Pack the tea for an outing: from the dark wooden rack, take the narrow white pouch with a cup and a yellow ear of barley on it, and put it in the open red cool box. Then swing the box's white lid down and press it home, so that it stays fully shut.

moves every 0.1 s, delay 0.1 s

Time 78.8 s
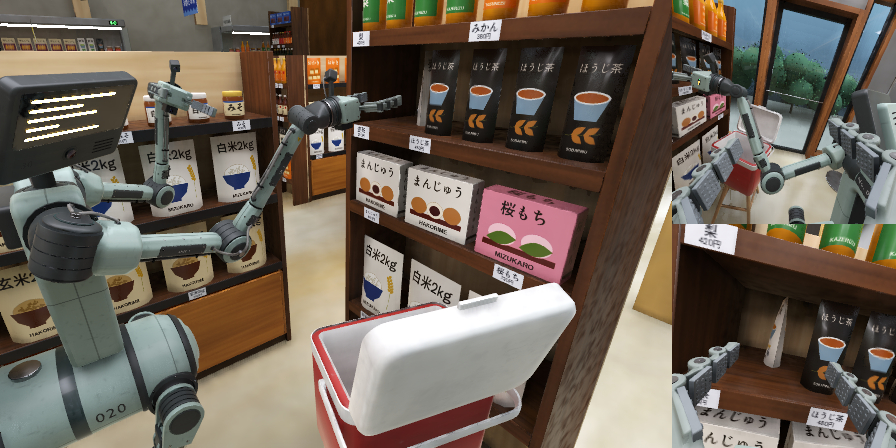C523 R534519508580487558559500419116e436596460 L411521501560507420429458443116e352598558

R517502517
R518503517499499501460
R519503517500498501460
R518503517500498500500
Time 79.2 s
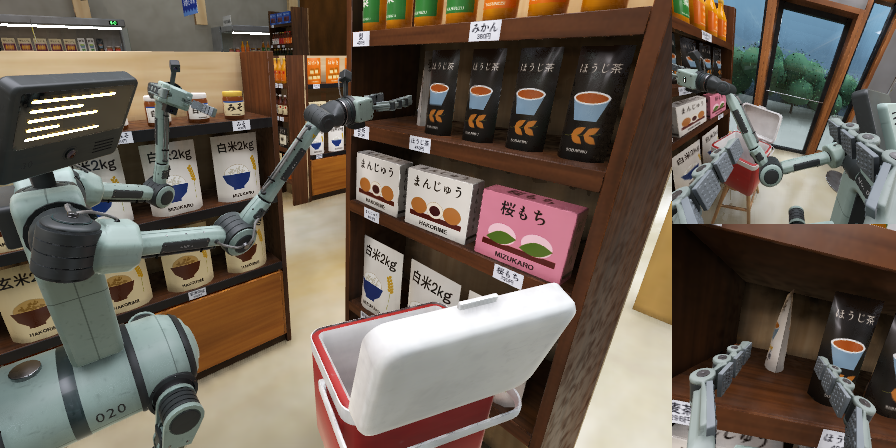C523 R542520516579489561561500421077e440590459 L411521501560507420429458443116e352598558

R518503516499499500500e512487495
R519502516499499501500e512485494
R519502516e513482495
R519502516500499500500
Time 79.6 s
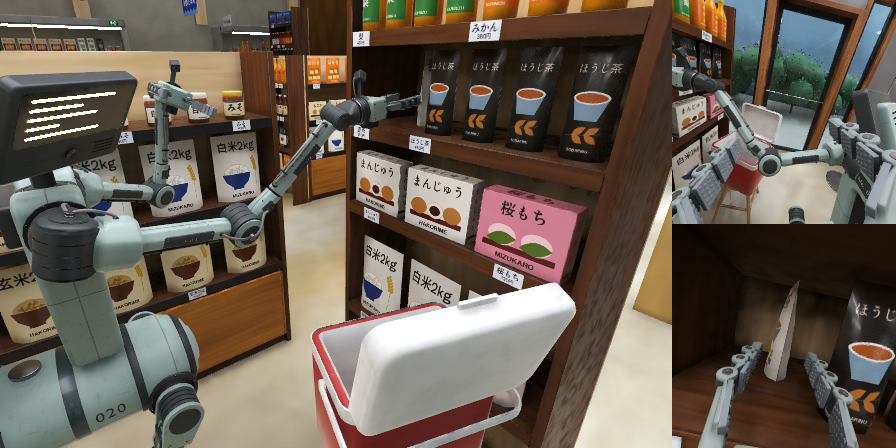C523 R550521522578490562562500422065e444585457 L411521501560507420429458443116e352598558

R519501516500499500500
R519501516
R520501515
R520501515499500500500e509465495
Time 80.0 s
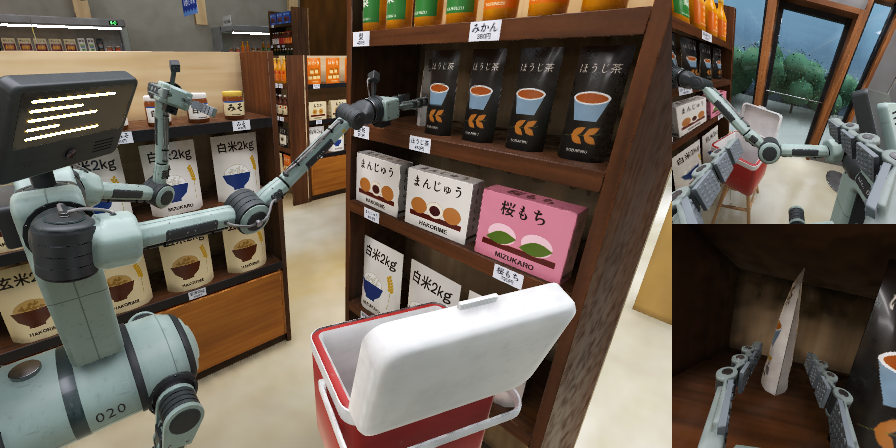C523 R559522529577490562563500422065e449576455 L411521501560507420429458443116e352598558

R518501514499499501500e507460493
R515500512e509456488
R511500509e510455485
R505500505
